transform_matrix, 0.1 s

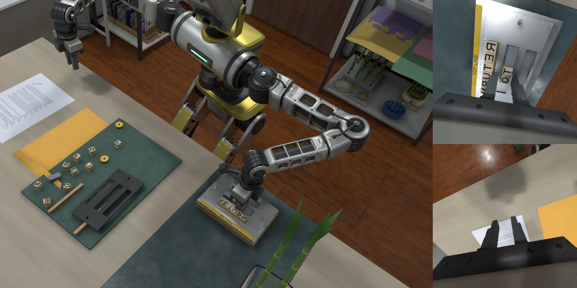R 350 -400 121, 0 0 -100, 3 100 0, 27. L 267 393 56, 0 0 -100, -99 -14 0, 28. Base. Camera 846 677 1075, -52 -38 -77, -70 70 13
right matrix: -1.000 0.029 0.001 0.350 0.029 1.000 0.001 -0.400 -0.001 0.001 -1.000 0.121; gripper: 0.027
left matrix: 0.135 -0.991 0.002 0.267 -0.991 -0.135 0.004 0.393 -0.004 -0.003 -1.000 0.056; gripper: 0.028
base: 0.000 0.000 0.000

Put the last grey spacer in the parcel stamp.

right matrix: -0.996 0.086 0.001 0.351 0.086 0.996 0.001 -0.406 -0.001 0.001 -1.000 0.118
left matrix: 0.135 -0.991 0.000 0.268 -0.991 -0.135 0.001 0.392 -0.001 0.000 -1.000 0.065
